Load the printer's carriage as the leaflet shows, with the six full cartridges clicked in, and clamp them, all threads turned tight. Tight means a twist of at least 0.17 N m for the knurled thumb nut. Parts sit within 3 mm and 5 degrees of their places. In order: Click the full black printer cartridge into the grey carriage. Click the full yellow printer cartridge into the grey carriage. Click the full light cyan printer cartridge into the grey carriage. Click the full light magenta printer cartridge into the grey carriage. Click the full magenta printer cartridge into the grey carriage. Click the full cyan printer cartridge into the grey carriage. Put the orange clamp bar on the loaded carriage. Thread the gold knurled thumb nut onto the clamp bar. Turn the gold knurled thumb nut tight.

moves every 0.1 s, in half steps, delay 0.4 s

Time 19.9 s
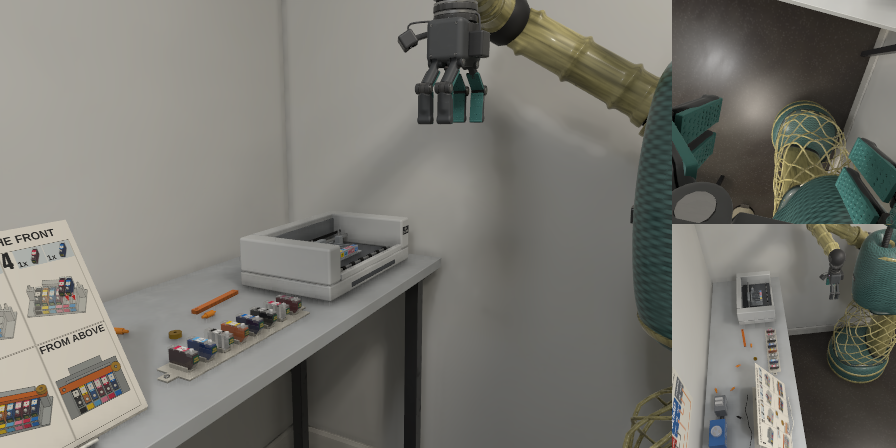C512 R545504458500600501559499581112e597448566

hold
B501500504
B503500515
B505500529
R498502496 B508500543
B511501555
B512501564
R498500498 B513501569
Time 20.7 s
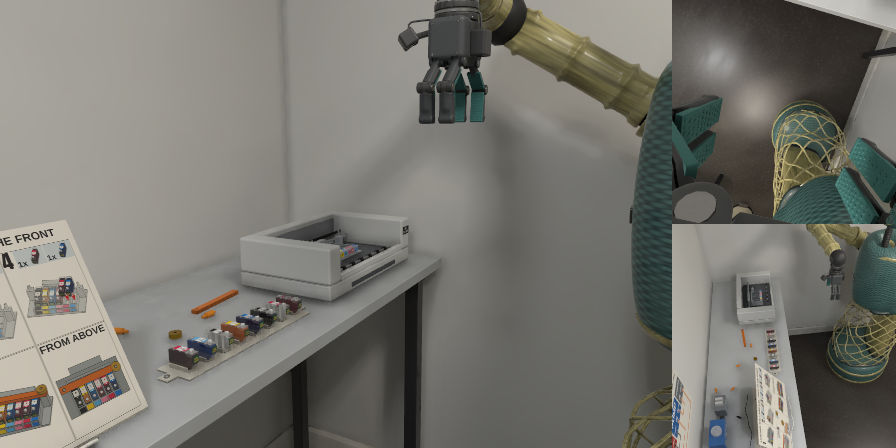C512 R544504453500600500555500583112e591448563

B514501573
B514501572
B514501570
B512501563
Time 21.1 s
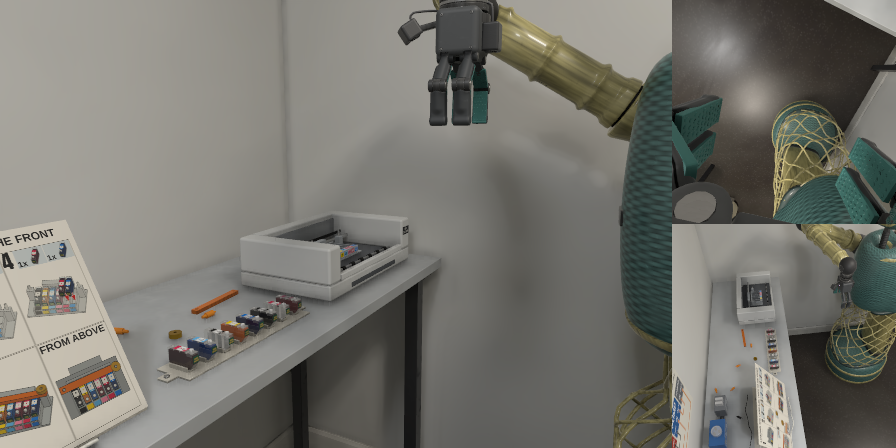C512 R543504431500600500539500592112e569448548

B510501553
B508500541
R501498503 B506500528
B503500513
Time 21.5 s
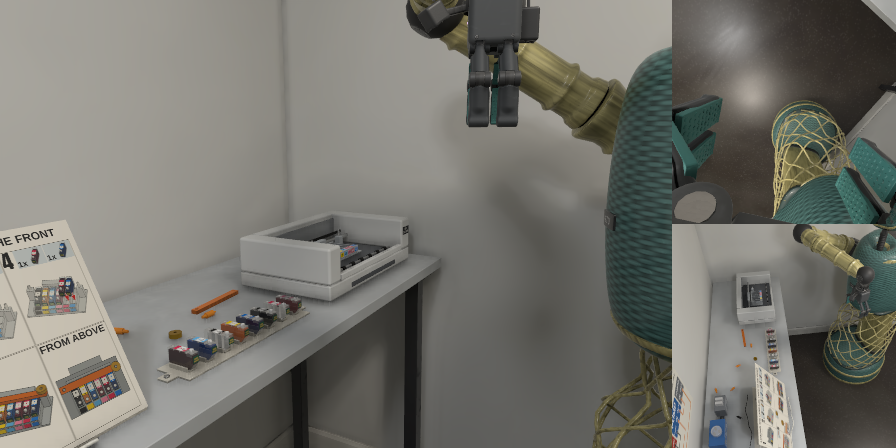C512 R547504407500600501519499598112e548448526

R500498504
hold
hold
hold
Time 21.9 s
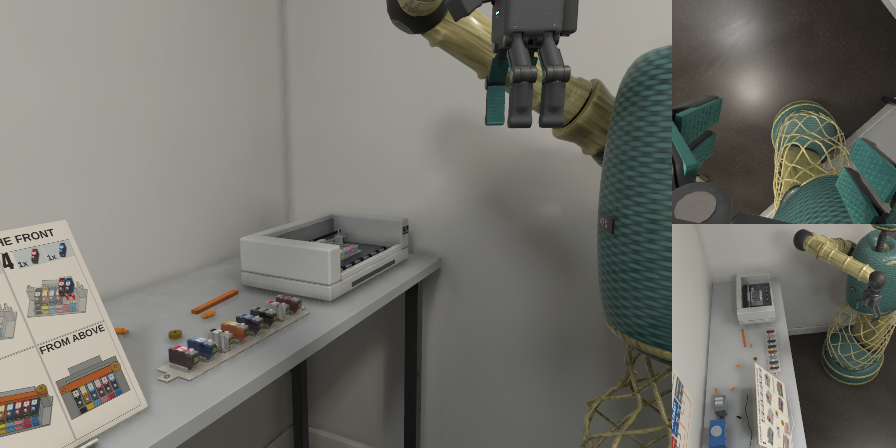C512 R550504397500600501510499599112e540448516

hold
hold
R489506513
R475514528500502500491
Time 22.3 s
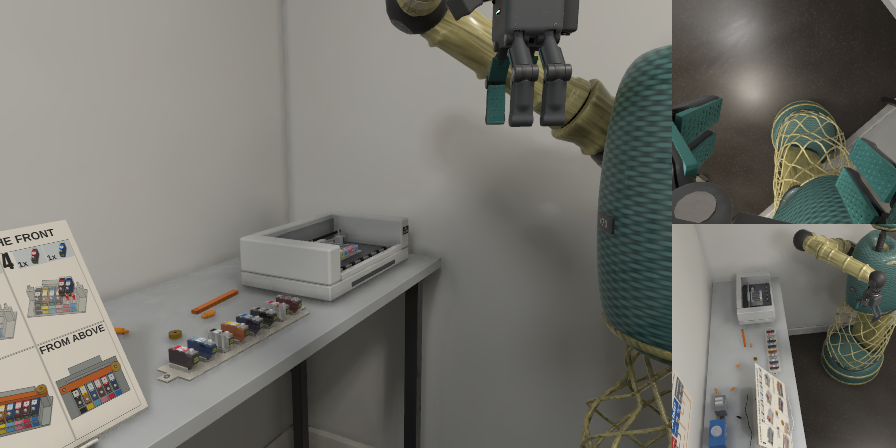C512 R550504397500600501510500599112e540448517

R460524549500504500500
R448530566500506500483
R439536575500508500500
R434540579500508500489
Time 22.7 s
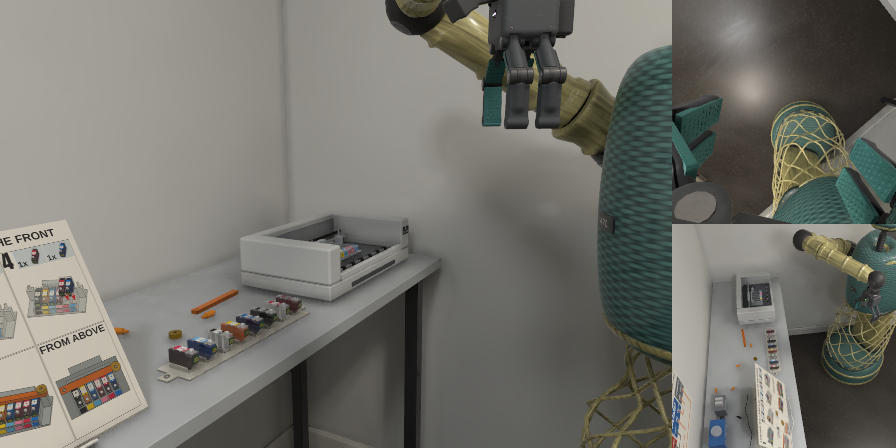C512 R547505400500600501511499599110e540449520

R433542581500508500500
R433540581500510500489
R433542581502510501500
R434542579502510501489
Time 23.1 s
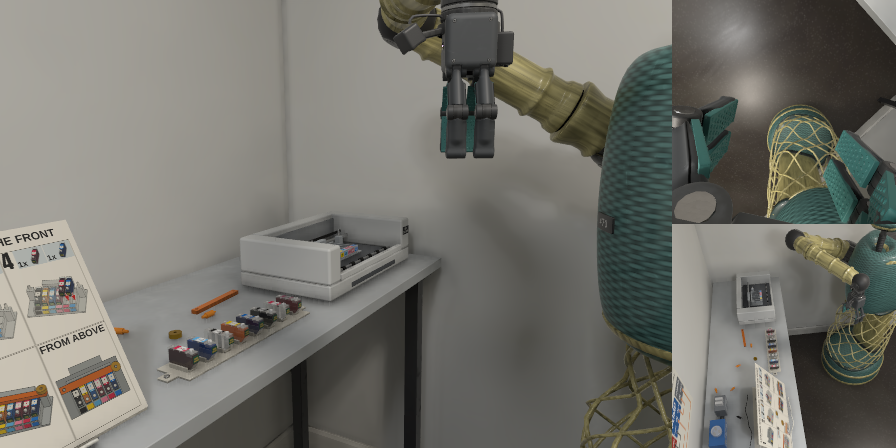C512 R535513415500600500516500599083e537455536

R435542577500510500500
R434542579500510500489
R433542581502510501500
R434544579502510501489
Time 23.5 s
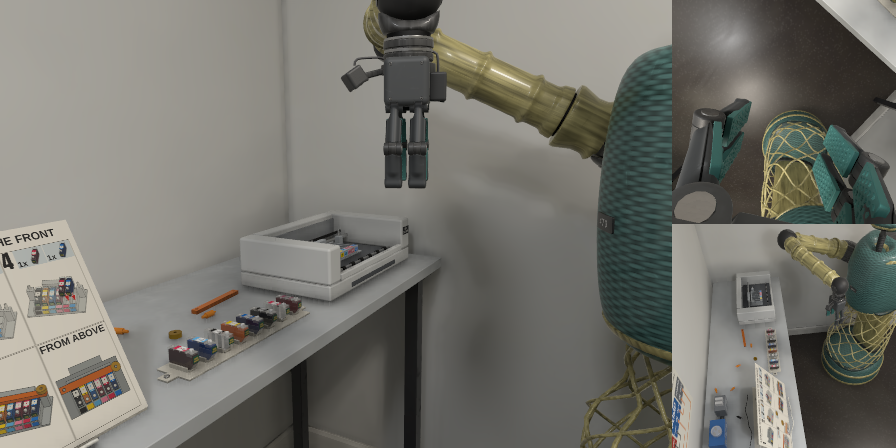C512 R520522433500600500523500597062e537463552

R435544577501512503500
R434544579499512502493
R434546579500510500500
R435546577502510501500
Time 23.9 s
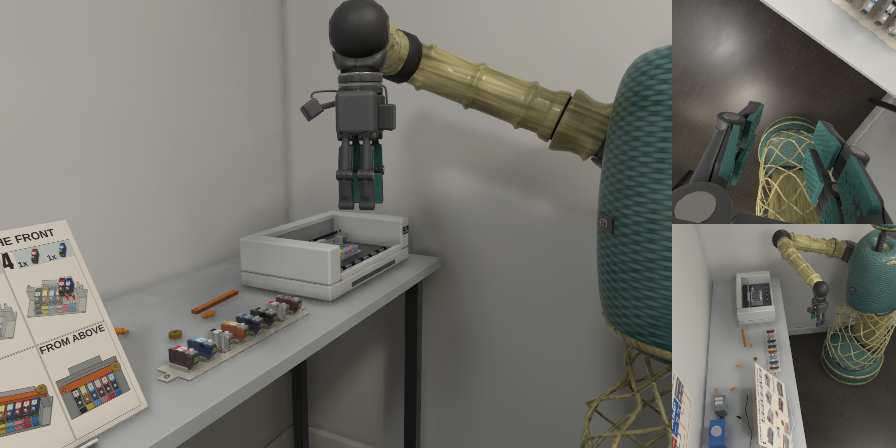C512 R506532450500600500530500595041e538470566

R435548577502510501500
R436548576500510500500
R435550577499510502500
R435550577501510503500
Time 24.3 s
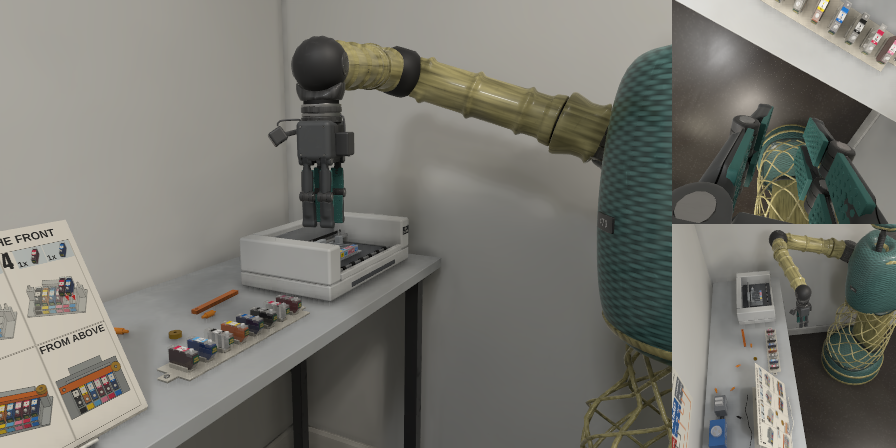C512 R492542468500600500538500592034e541477577

R439554575502510501500e506540529
R440554573500510500500
R440560573499508502500
R441562569501508503500
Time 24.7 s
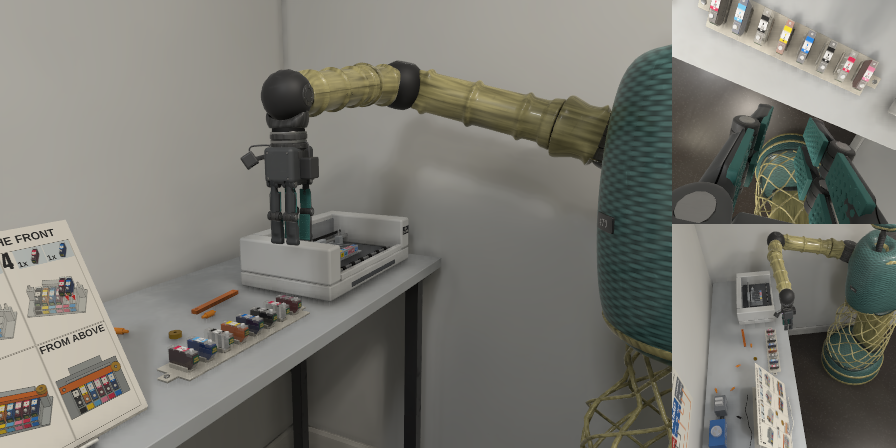C512 R478553485500600500545500589034e543484585

R452568557502508501500
R462572541502506501500
R480564522
R495548506
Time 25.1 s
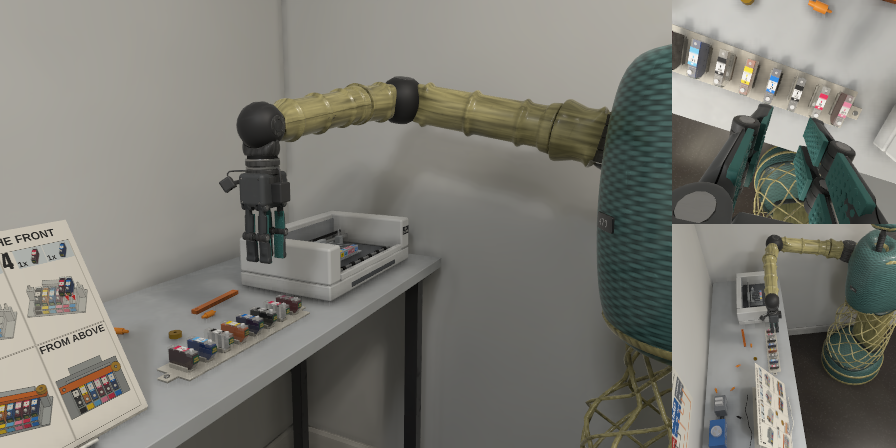C512 R465566501500600500551500586034e543493590

R501524498499500502500
hold
hold
R501500498
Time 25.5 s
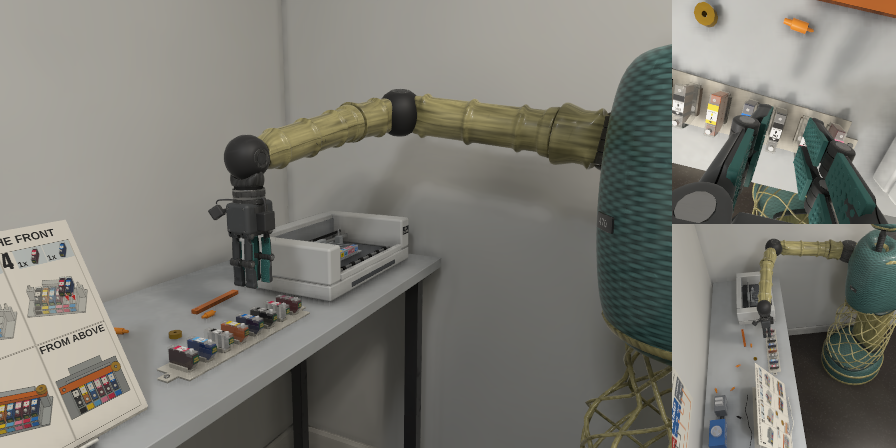C512 R460579507501600500553499585034e542500591

hold
hold
R500500496
hold
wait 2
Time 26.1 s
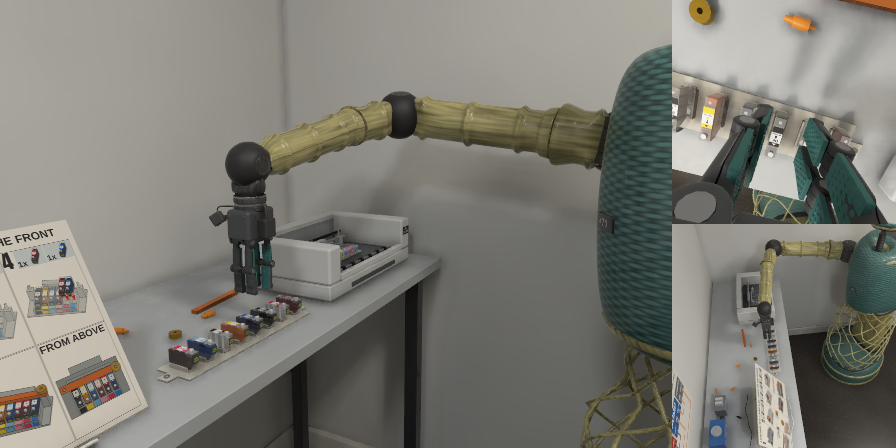C512 R460580507500600500553500585034e542500591

R501514498500500500496
R502528496500502500492
R503536495
R502536496
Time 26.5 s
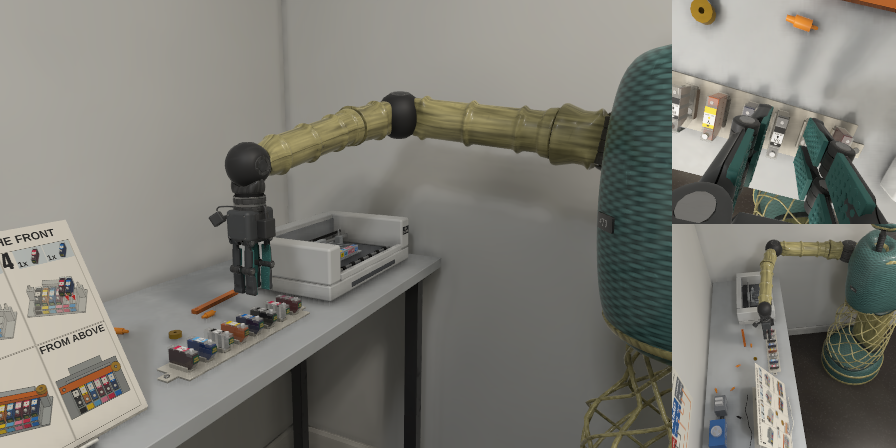C512 R460580506500600500553500585034e542500590

R501532498502500501497
R501526498
R501514498
hold
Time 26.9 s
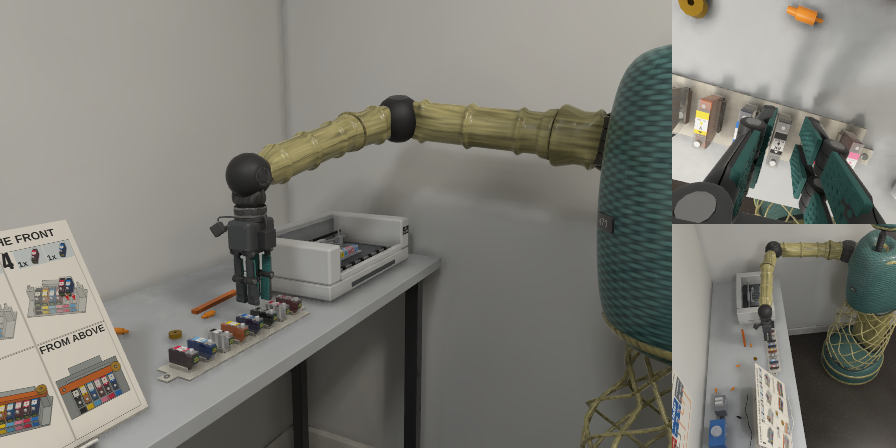C512 R460588505500600500554500584026e541503590

hold
R500500500499500502477
hold
hold
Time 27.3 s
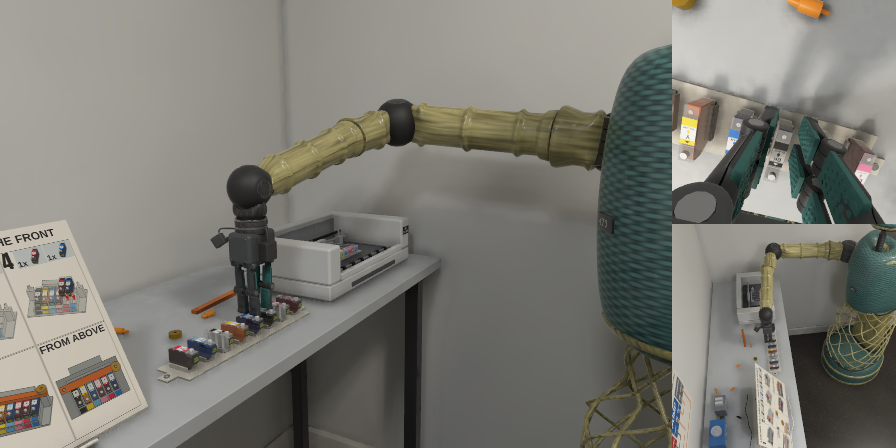C512 R460591505500600501554500584023e541505589

hold
hold
hold
R501500498e496492494
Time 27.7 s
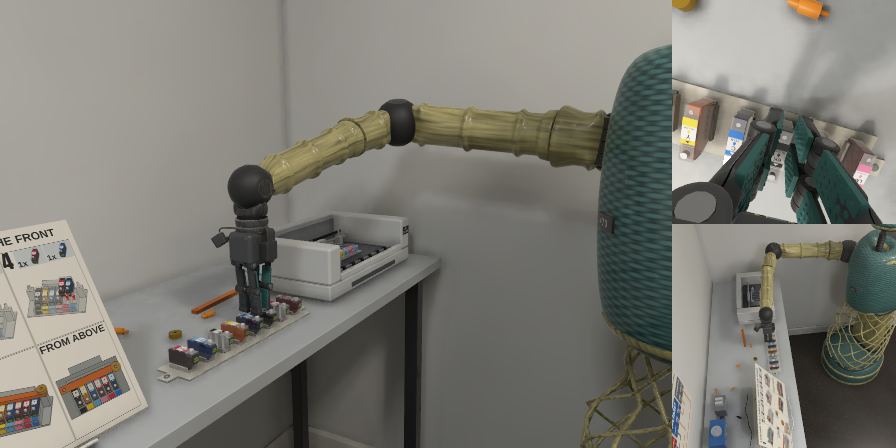C512 R460591505499600500554500584014e541505590

Re496458485
Re494434475
R501500498e496428471
Re495428464
Re496432462
Re496432458
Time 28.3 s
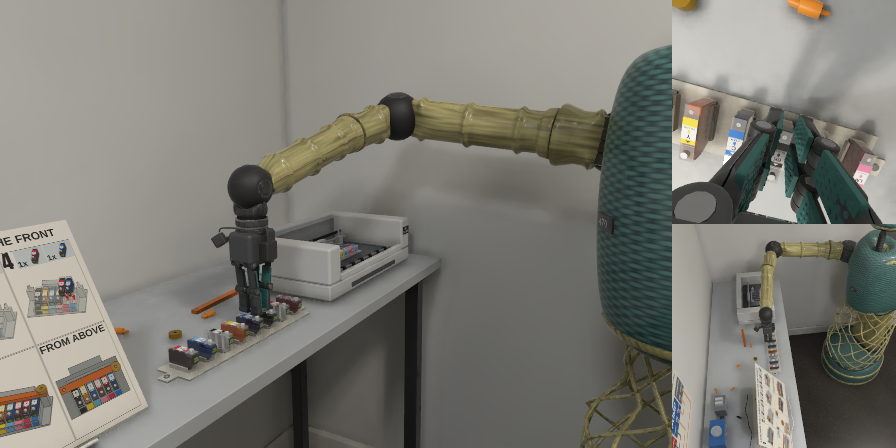C512 R460591505499600500554500584014e541497587

Re497430452
Re497434447
R501502498e498438445
Re497442443
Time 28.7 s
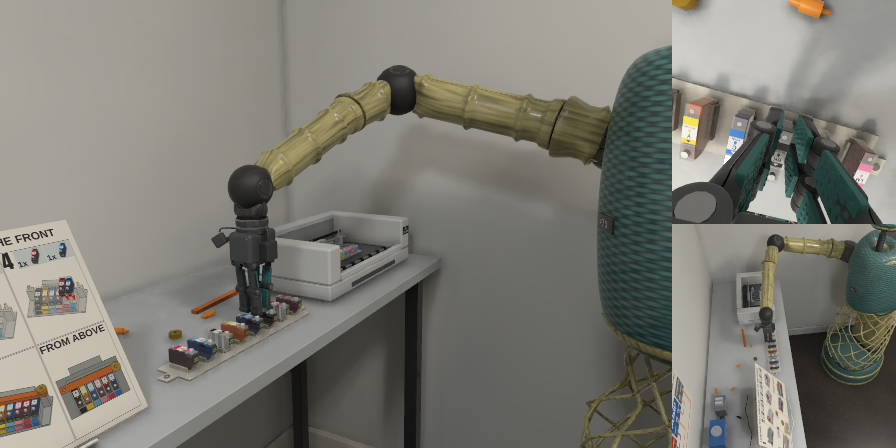C512 R460591505499600500554500584014e540482579

Re498446441
Re500450437
Re500454436
Re500456433
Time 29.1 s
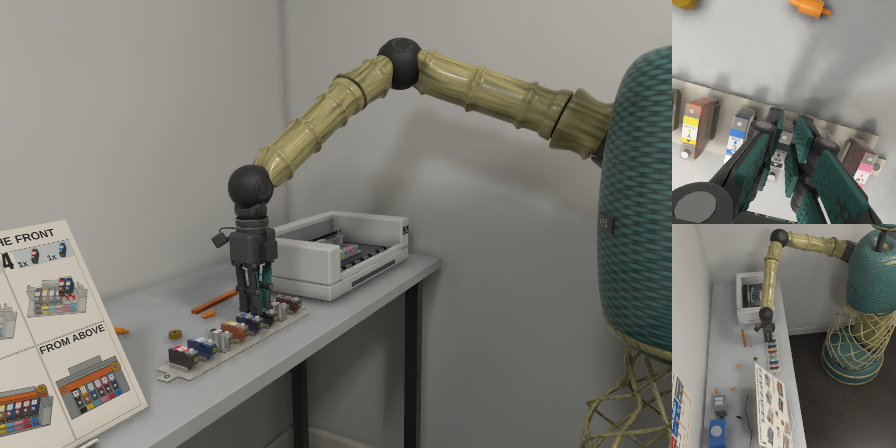C512 R460591505499600500554501584014e540468568

Re499466444
hold
hold
R500480500
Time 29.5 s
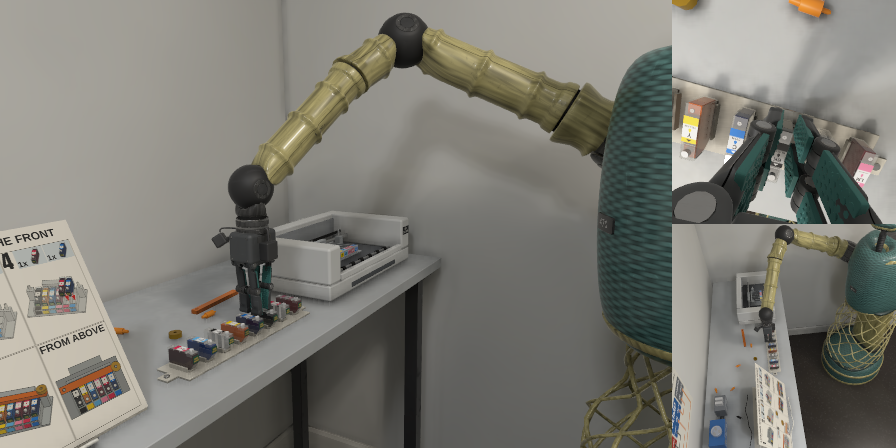C512 R460591505499600500554501584014e540458555

R499456502e514476503
R503426504e525460508
R506410510e534454517
R511404528e542452532
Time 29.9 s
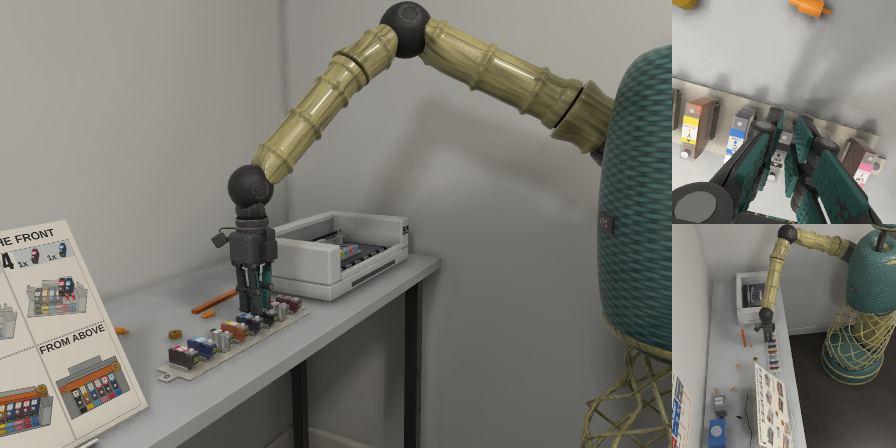C512 R460590505499600500554500584014e541455552

R519412547e549452544
R528424565e553456555
R535438579e556464563
R537452587501498498500e557472566
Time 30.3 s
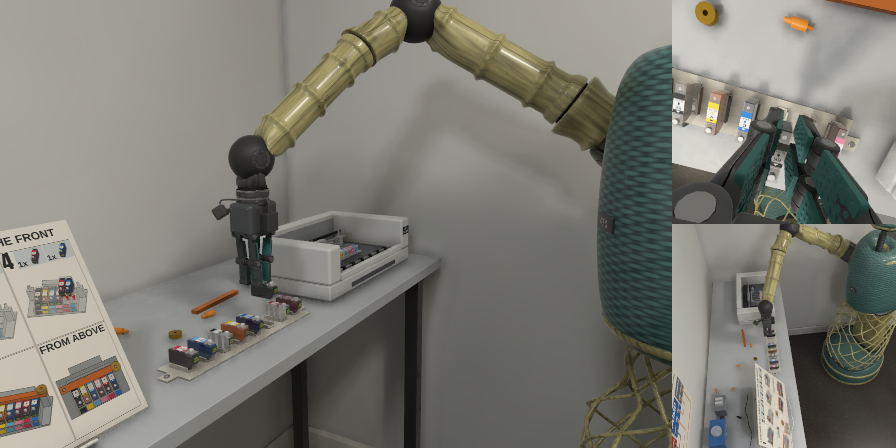C512 R461572508499600500554500584014e548445556

R539462593e557478566
R542472596e556482568
R542478596e556488568
R541486598e555494565
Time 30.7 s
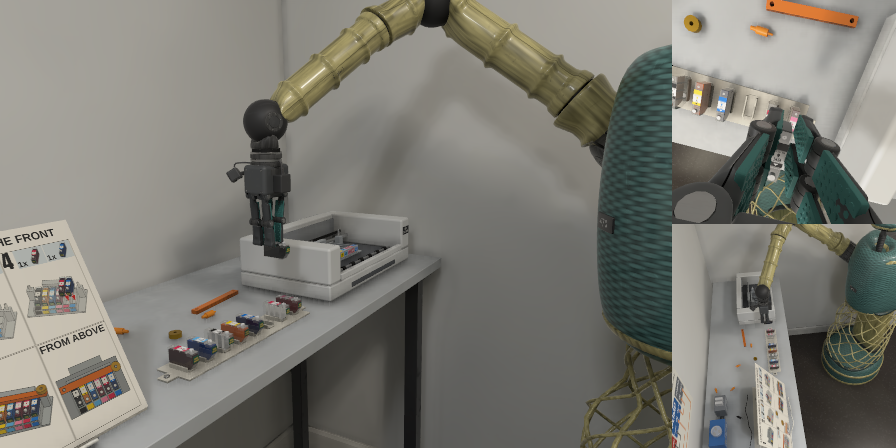C512 R468558524499600500553501585014e561436569

R541492598e556498563
R539498593e551500559
R536500585e546502552
R528502565e535504537
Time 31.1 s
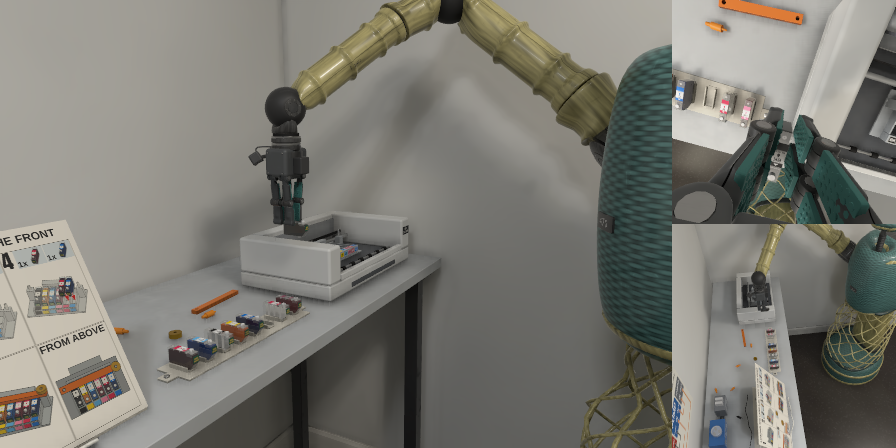C512 R477553545499600500553501585014e574433584

R519502543
R510502521
hold
hold
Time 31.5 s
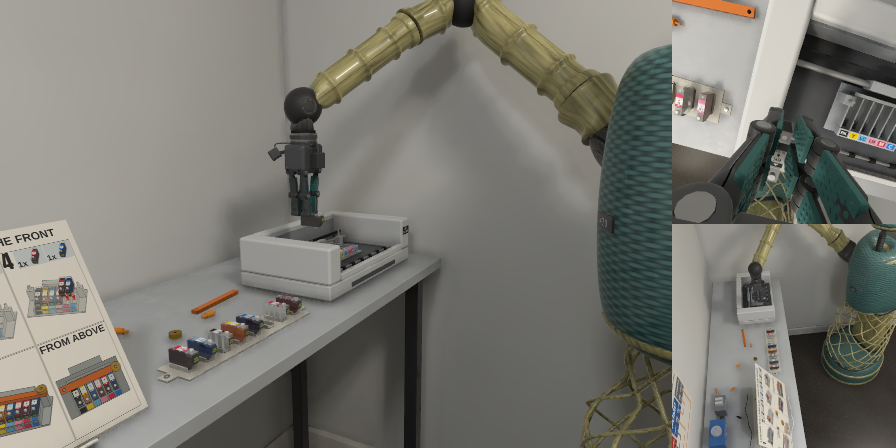C512 R485553563499600499553501585014e584434596

hold
hold
hold
R500498500
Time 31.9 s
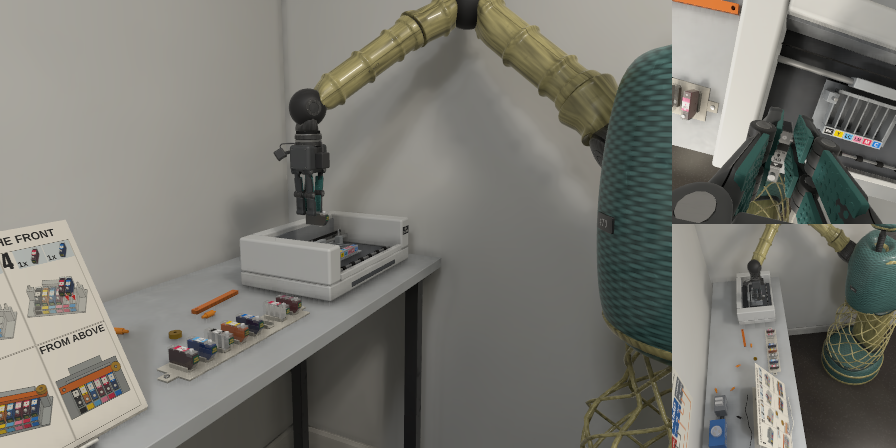C512 R486553566500600500553500585014e585434597

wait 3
Re496490485
Re493472461
Re489462446
Re488460438
Re486464437
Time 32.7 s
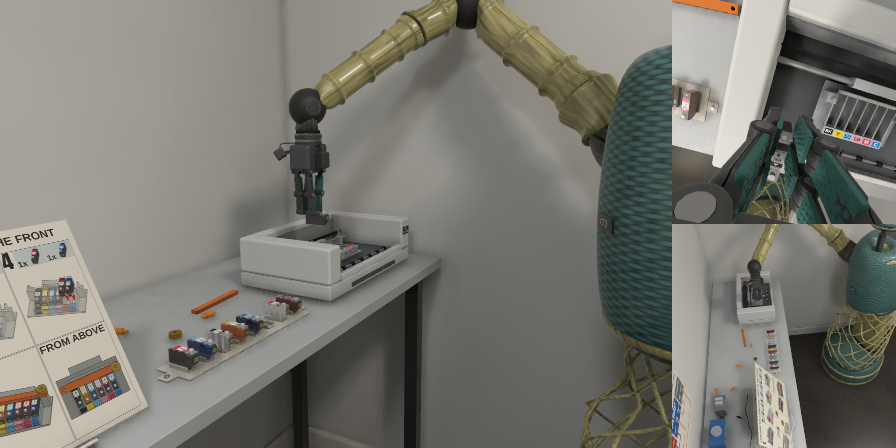C512 R486553566500600500553500585014e585434596

Re486468437
Re486470437
Re486474437
Re484478437
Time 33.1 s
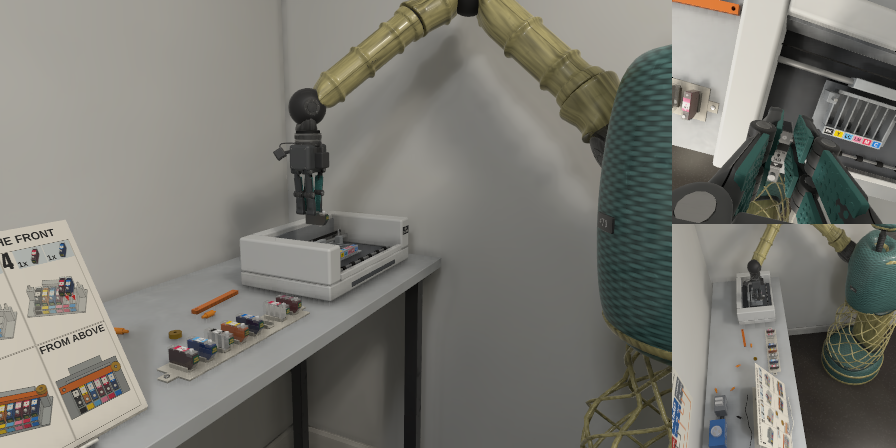C512 R486553566500600500553500585014e583426584

Re484480437
R500500500e484482441
Re490490462
hold
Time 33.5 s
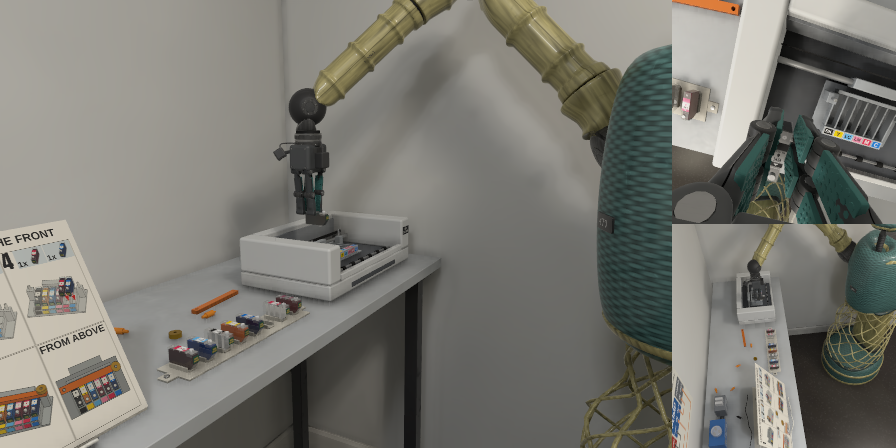C512 R486553566500600500553500585014e580420570

hold
hold
hold
R506502514e509506527
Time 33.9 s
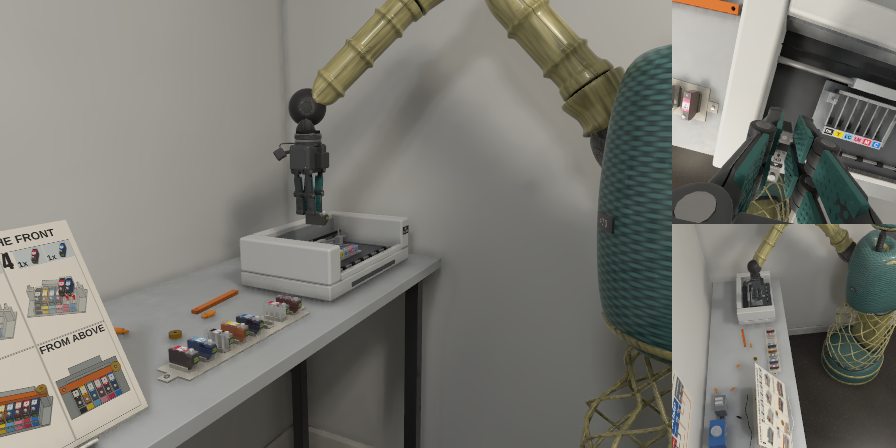C512 R486553566500600500553500585014e578417562

R515506537e519512556
R525512559e530520584
R530518570e536528598
R529528568e536538600
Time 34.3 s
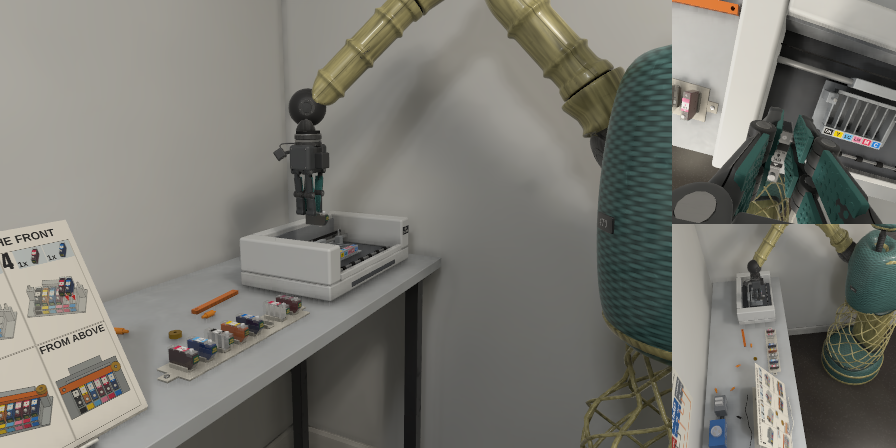C512 R486553566500600500553500585014e579418564

R525536557e528542592
R518538540e519542574
R511532523e511534554
R505516507e505520527
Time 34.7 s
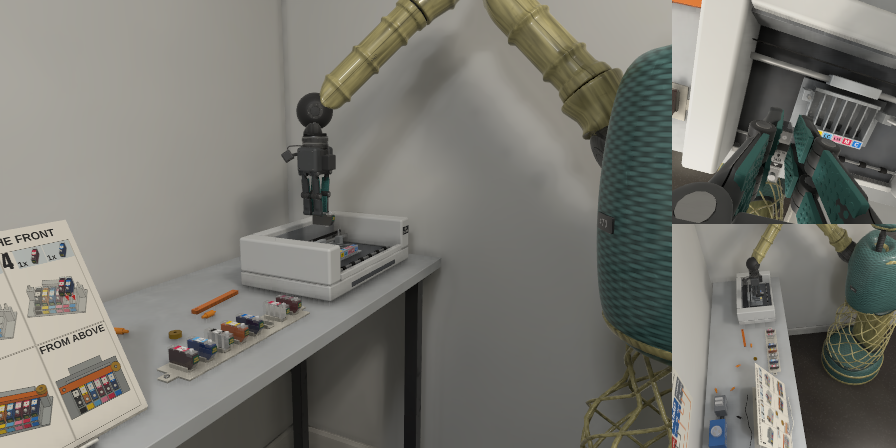C512 R492557580500600500553501585014e586424584

Re501506507
R501498498
hold
hold
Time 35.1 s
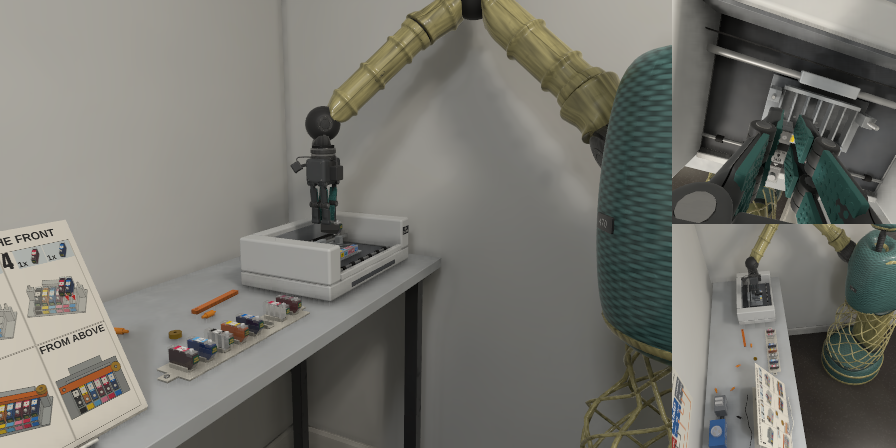C512 R495564587500600500553500585014e589431596

hold
R484508505
R471518513
R473528514500502500500
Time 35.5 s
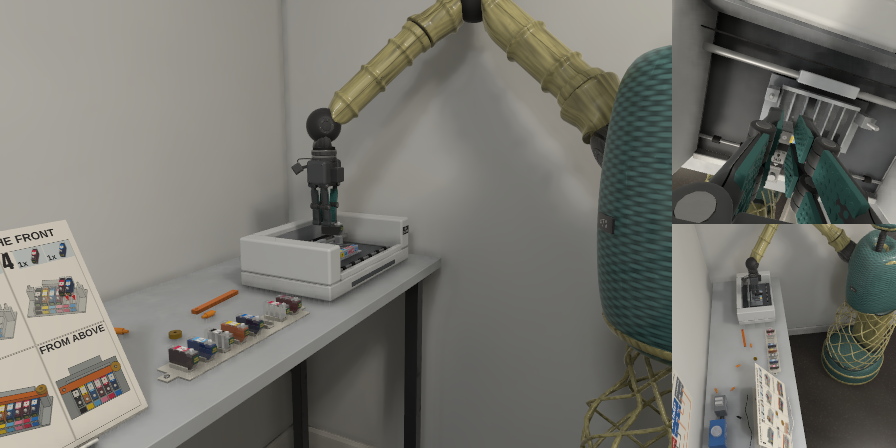C512 R495564587500600500553500585014e589431596

R482530509
R492516503
R498504499
hold
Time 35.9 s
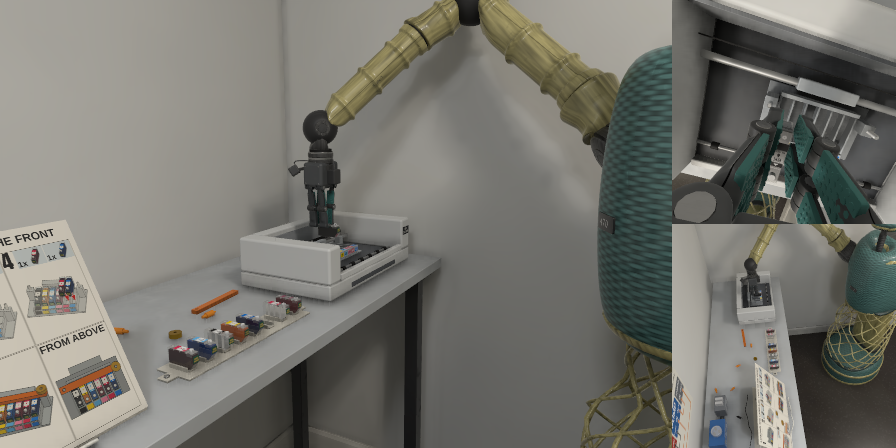C512 R491567589500600500553500585014e585435597

hold
hold
R501504498
R501508498e491502496
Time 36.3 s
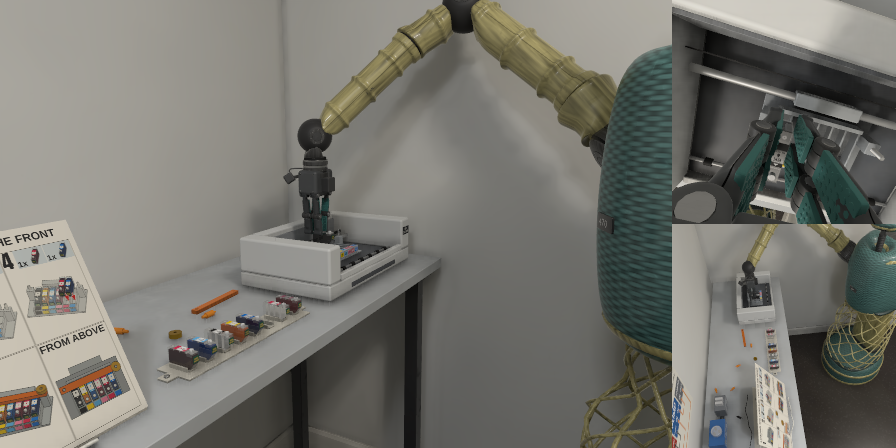C512 R490570590500600500554500584014e583437598

R501510498e491502496
R500510500e492506498
R501510498
R501510498
R501510498
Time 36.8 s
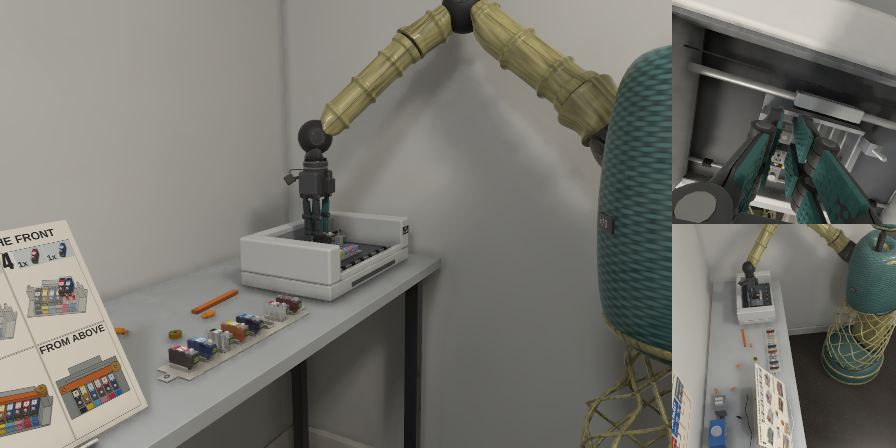C512 R490572590500600500554500584014e582437597

R501510498
R500510500
R498510499
R499510497
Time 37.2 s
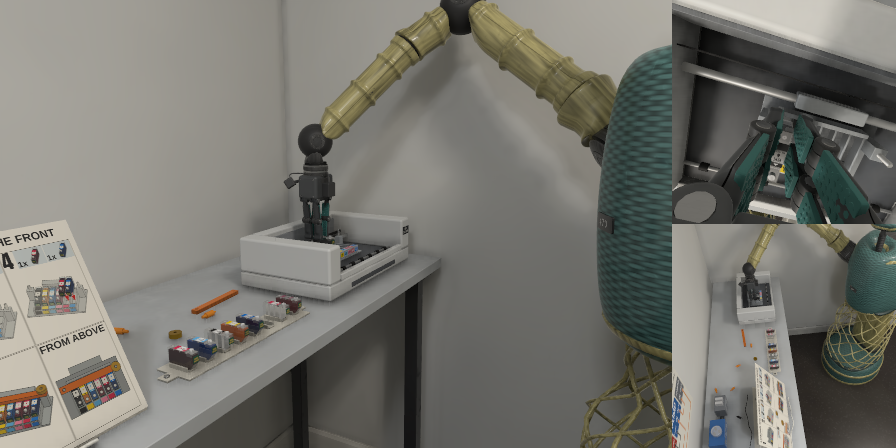C512 R490574590500600500554500584014e581438597

R501512498500498500500
R503512499
hold
hold
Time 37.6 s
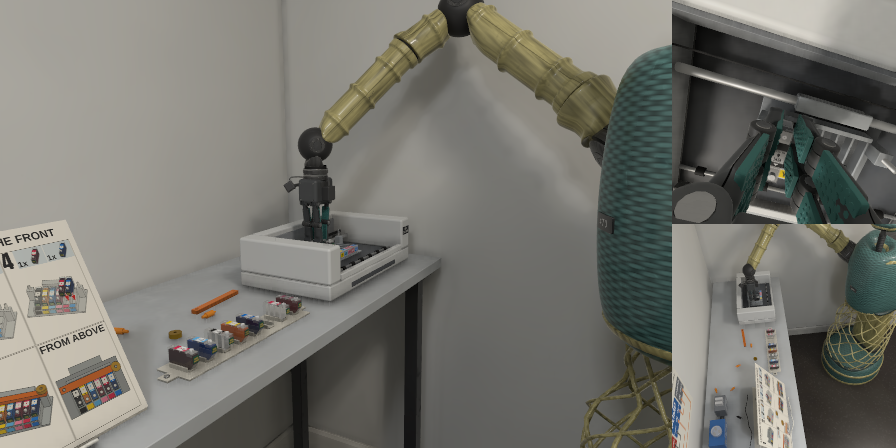C512 R489576590500600500554500584014e580439598

R501500498500500500500
hold
hold
hold
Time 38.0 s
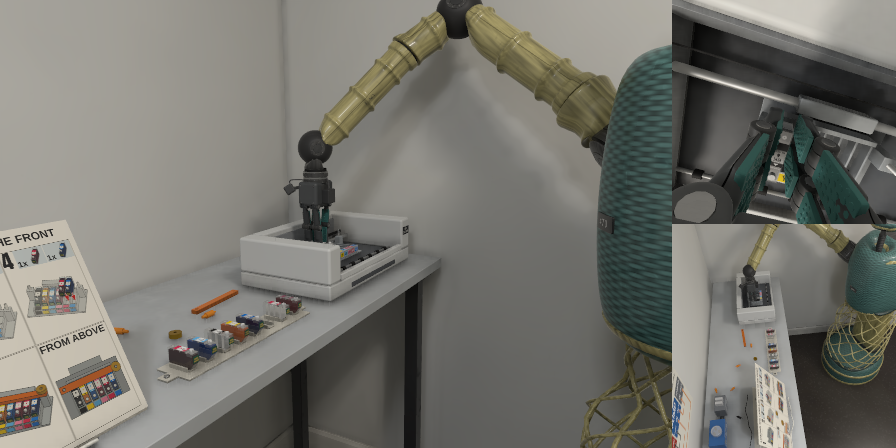C512 R489577590499600500553501585014e580440598

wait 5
R501498498500500500510
R501498498500500500507
hold
hold
R500494500
R500484500501500498500
R500480500
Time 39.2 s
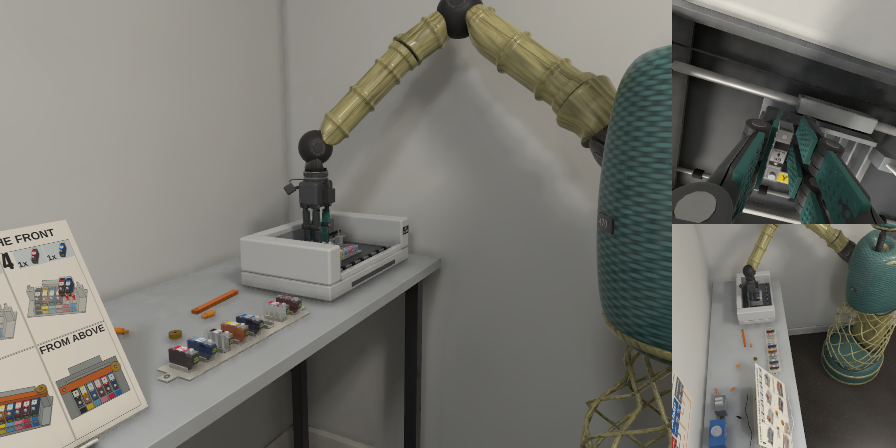C512 R490577590499600500553501585021e580440598

R499486497
hold
hold
R500500500500500500479
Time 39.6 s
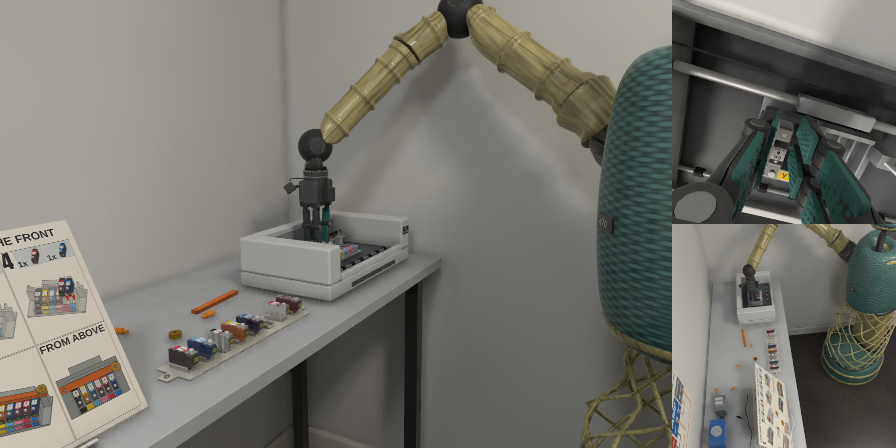C512 R490575590500600500553500585021e581439598

hold
hold
hold
R503500499
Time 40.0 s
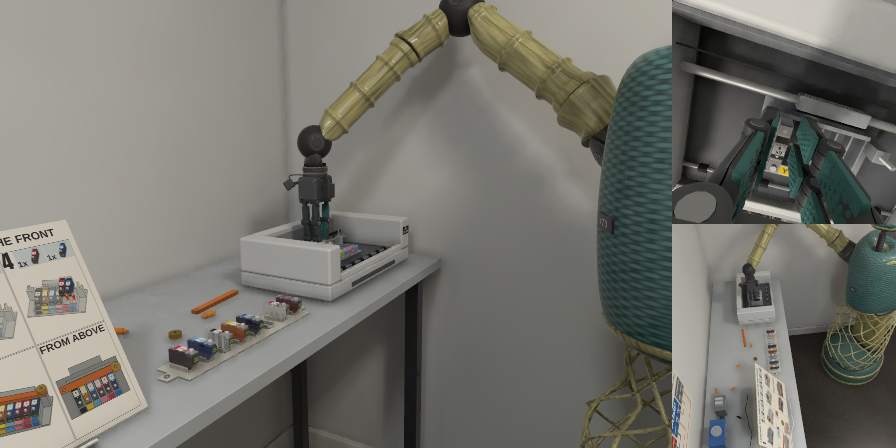C512 R489574590500600500553500585020e581439598

R510500494
R516502490
R512508490
R504514495
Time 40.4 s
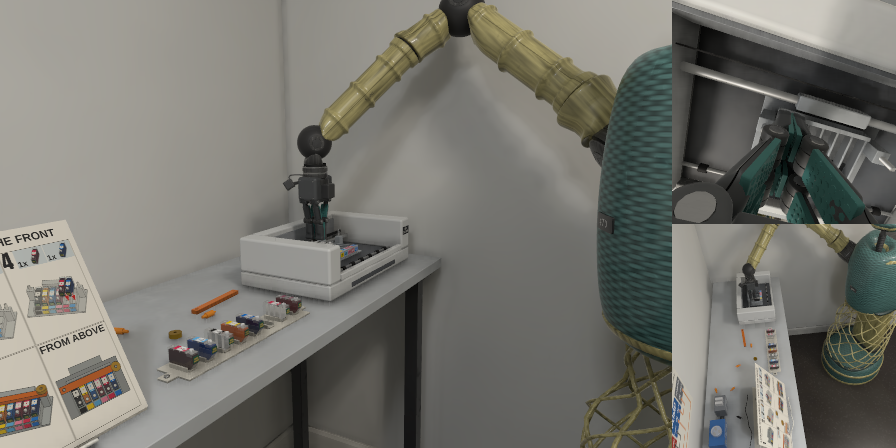C512 R490574590500600500553500585000e581439598

R501518498e489506495
R500516500e489506495
R500520500e487508498
R500524500
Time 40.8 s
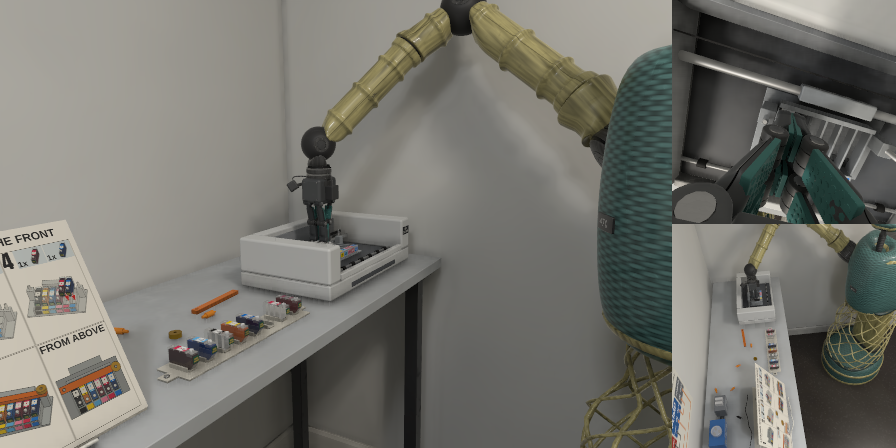C512 R492576588500600500553500585000e581439598

R500522500
hold
hold
R500494500
